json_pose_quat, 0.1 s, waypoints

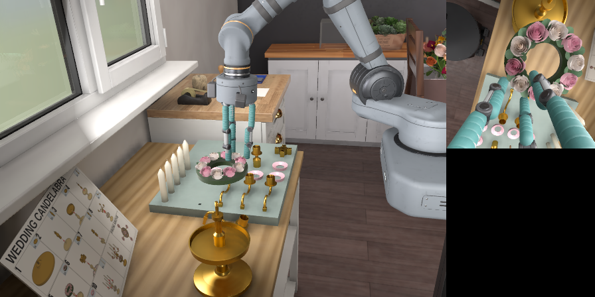R 514 19 280, 4 10 -99, 46 88 11, 41. Camera 263 933 746, 27 -86 -43, -96 -27 -7
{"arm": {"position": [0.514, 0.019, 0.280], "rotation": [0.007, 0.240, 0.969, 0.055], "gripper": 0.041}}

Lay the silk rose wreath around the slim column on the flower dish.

{"arm": {"position": [0.517, 0.053, 0.290], "rotation": [0.006, 0.197, 0.978, 0.063], "gripper": 0.035}}
